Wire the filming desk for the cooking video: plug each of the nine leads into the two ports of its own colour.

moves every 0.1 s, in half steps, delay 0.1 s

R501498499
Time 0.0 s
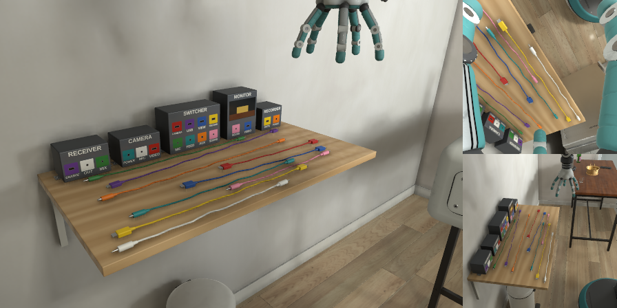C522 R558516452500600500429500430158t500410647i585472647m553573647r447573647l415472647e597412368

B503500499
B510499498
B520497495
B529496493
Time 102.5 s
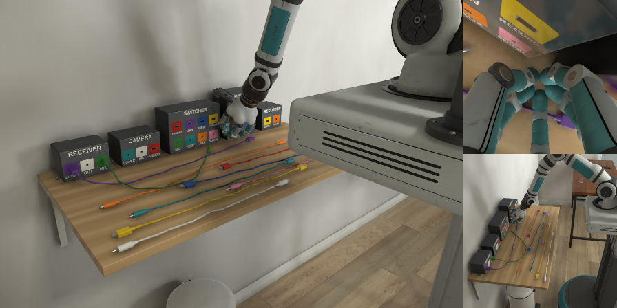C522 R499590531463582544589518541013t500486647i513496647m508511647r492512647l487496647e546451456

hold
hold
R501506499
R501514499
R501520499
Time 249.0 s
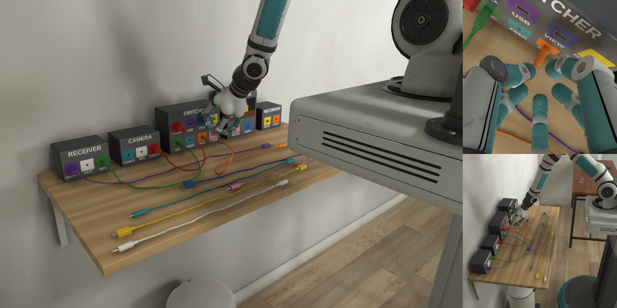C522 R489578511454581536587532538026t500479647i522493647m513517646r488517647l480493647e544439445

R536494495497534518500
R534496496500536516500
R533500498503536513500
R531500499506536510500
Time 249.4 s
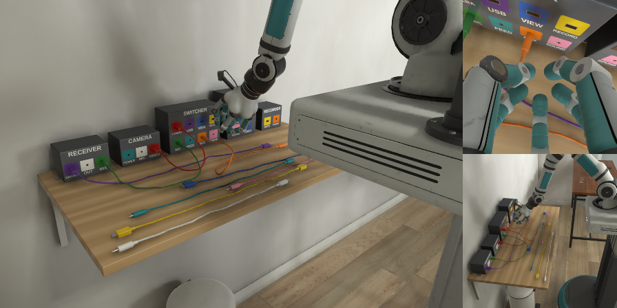C522 R496577511454576546588545514026t500479647i520494647m513517646r488517647l480493647e547437444

R531502499508534506500
R531502499508534503500
R533502501509534498500
R531502499510532494500
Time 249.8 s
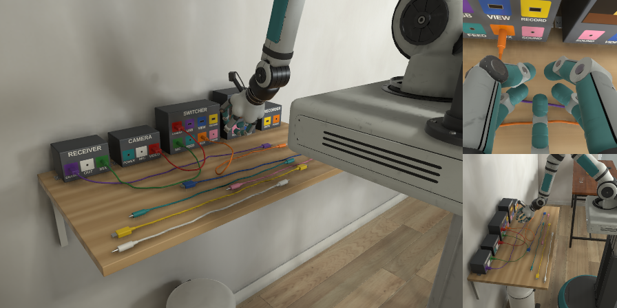C522 R503577511464571560587549494026t500479647i520494647m513517646r488517647l480493647e545437443

R528504499510530494500
R527504500510530491500
R528504502511532488500
R528504502509534486500
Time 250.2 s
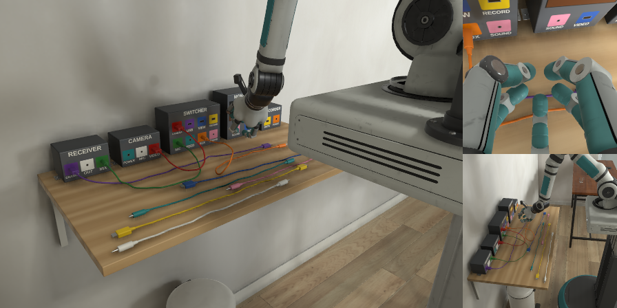C522 R510578512483568572586546478026t500479647i520494647m513517646r488517647l480493647e540439441

R530506500509536486500
R531506502508538485500
R530508503505540485500
R530508503504542486500
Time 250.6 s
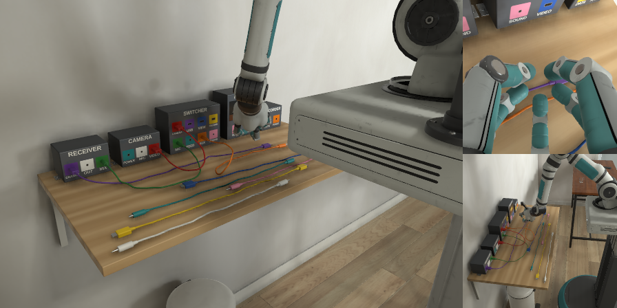C522 R516579512509563577582539458026t500479647i520494647m513517646r488517647l480493647e532443440

R530508503501544489500
R528508505498544489500
R527510506495544491500
R527510506493546495500
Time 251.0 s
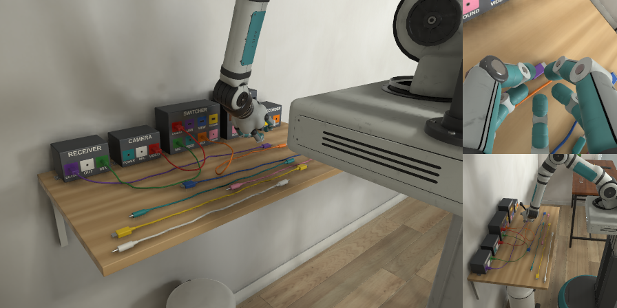C522 R523581513539560570568532435026t500479647i520494647m513517646r488517647l480493647e527450441

R527512506492546499500
R525514504491542502500
R524514506491534502500
R519512507491526502500
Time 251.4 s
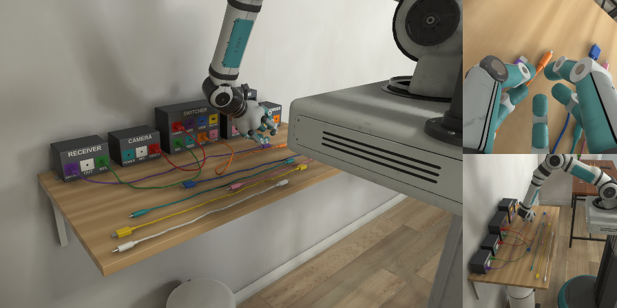C522 R528584514560563550544527414026t500479647i520494647m513517646r488517647l480493647e526456446

R515510505494516502500
R510506502499508501500
hold
R503500500
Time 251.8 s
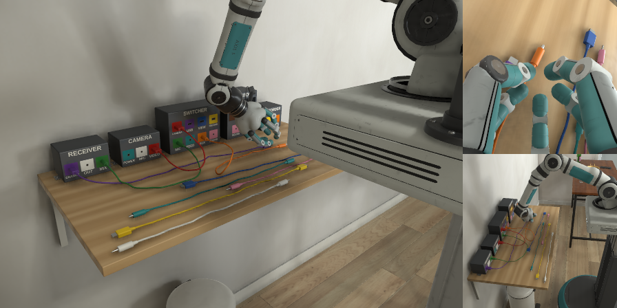C522 R531587515565566539531523408026t500479647i520494647m513517646r488517647l480493647e527460449

hold
hold
R508502503
R515506508
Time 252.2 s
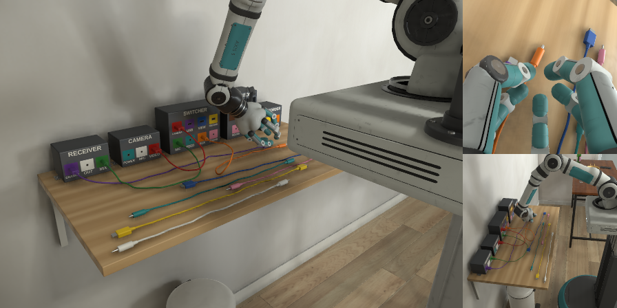C522 R531587515565565539531524408026t500479647i520494647m513517646r488517647l480493647e527460449

R523508517
R528512523
R528514523
R524516518
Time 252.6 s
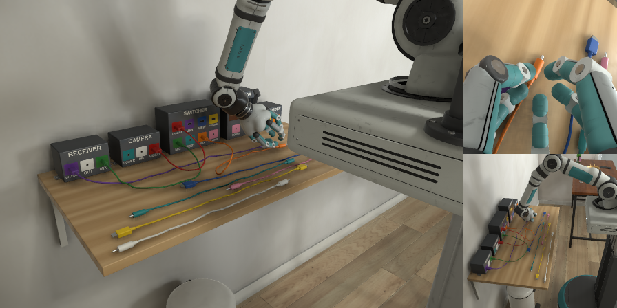C522 R536590519565565539531524408026t500479647i520494647m513517646r488517647l480493647e529462452

R514516509
R507514502
R506514500l496501502
R506514500t500502500i498500500m499499500r501498500l496502502
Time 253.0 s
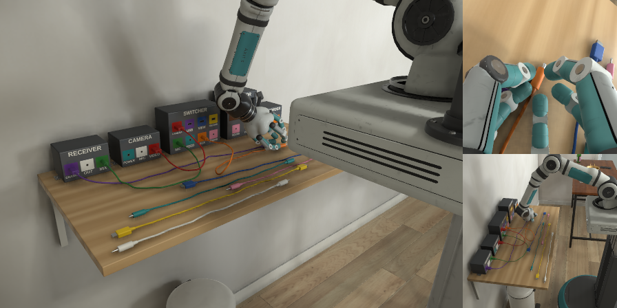C522 R538592521565566539531524408026t500479647i520494647m513517646r488517647l487492644e530464454

R507514499t500505500i495501500m497496500r503495500l497503503
R506514498t500505500i495502500l497503504
R506514498t500505500i494502500m497496500r503495500l496504504
Rt500506500i494502500m497496500r503495500l496504504
